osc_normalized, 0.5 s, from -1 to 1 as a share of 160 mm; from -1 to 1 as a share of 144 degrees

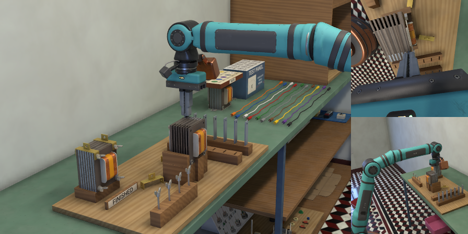R 816 119 210, 0 2 -100, 99 15 0, 3. Base. Camera -61 1214 653, 61 -73 -31, -77 -64 -3

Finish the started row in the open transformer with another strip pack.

[-0.001, 0.001, -0.002, 0.000, -0.001, 0.000, 1.00, 0.000, 0.000, 0.000]
